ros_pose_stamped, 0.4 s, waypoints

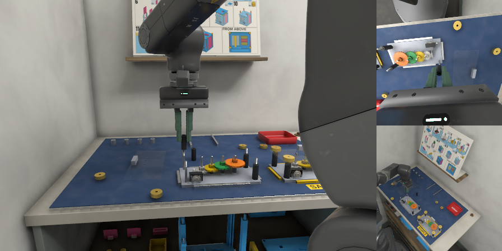R 360 294 906, 0 0 -100, -34 94 0, 12. Base. Camera -165 143 1074, 94 25 -25, 26 -97 0
pose: {position: {x: 0.3605, y: 0.2938, z: 0.9057}, orientation: {x: 0.172, y: -0.985, z: -0.001, w: 0.002}}
gripper: {position: 0.0120}
base: {forward: 0.0000, left: 0.0000, turn_left: 0.000}

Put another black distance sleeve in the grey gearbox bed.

pose: {position: {x: 0.3601, y: 0.2943, z: 0.8976}, orientation: {x: 0.172, y: -0.985, z: -0.001, w: 0.002}}
gripper: {position: 0.0000}
